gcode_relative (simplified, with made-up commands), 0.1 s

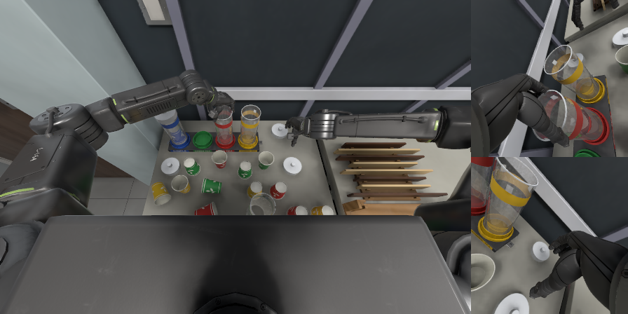R 476 -221 127, 0 0 -100, 100 9 0, 74, tips 13 -4 105, 17 83 105, 3 83 105, -11 84 102, -23 83 88. L 549 41 166, 6 4 -100, -63 77 0, 74, tips 10 9 103, 18 -79 107, 3 -77 105, -11 -75 102, -23 -76 91. Base. Head 0 63. Camera 111 -1 647, 45 0 -89, 0 -100 0

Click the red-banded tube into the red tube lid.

T1 G91 G1 X-0.5 Y0.2 Z0.3 A0.0 B0.0 C0.0 S74.7
T2 G91 G1 X0.1 Y-0.1 Z9.0 A0.0 B0.0 C0.0 S58.9
T2 M100 (ring) 0.3 -0.9 -0.3
